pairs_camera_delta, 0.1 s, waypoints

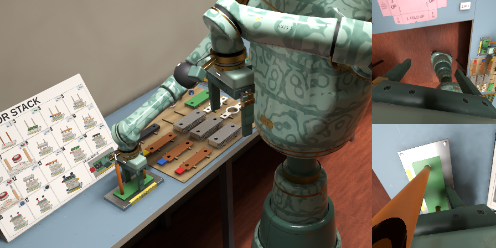R -175 201 1650, 7 84 54, -75 -31 58, 55. L 92 -16 1013, 8 84 54, -47 -45 76, 110. Base. Camera 1068, -8 -84 -54

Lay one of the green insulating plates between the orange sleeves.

R: position x=+0 y=+1 z=+0 rotation rx=+0.1 ry=+0.5 rz=-0.3 grip=+15 | L: position x=+0 y=+1 z=+1 rotation rx=-0.1 ry=+0.0 rz=+0.1 | base forward=+0 left=+0 turn_left=+0.0
